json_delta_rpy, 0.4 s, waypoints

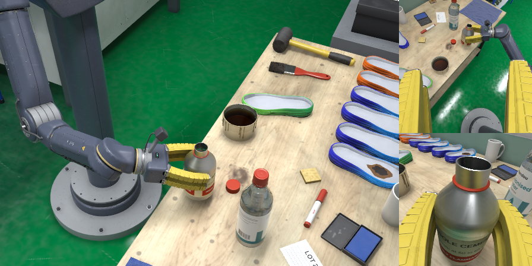R 742 -207 101, 66 71 -25, 73 -68 1, 77. L 452 108 465, 56 -58 -59, -58 -78 21, 110. Camera 1198 -819 983, -43 56 -70, 77 63 2

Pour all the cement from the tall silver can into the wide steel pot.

{"right": {"position": {"x": 1.2, "y": -1.5, "z": -12.0}, "rotation": {"roll": -0.3, "pitch": 0.2, "yaw": 0.0}, "grip": 0.61}}
